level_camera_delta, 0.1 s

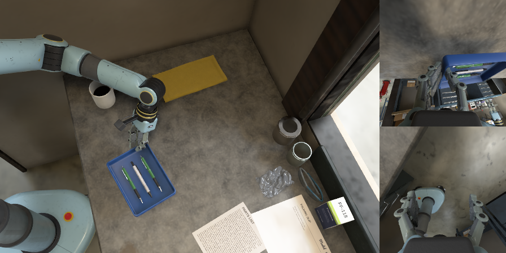R -297 998 -254, 0 100 0, -44 0 -90, 104. L -142 1058 401, -25 87 -41, 61 -19 -77, 5. Camera 1131, 3 91 41, 100 -3 0

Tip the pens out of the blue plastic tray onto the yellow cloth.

R500500500 L501500500499500499496
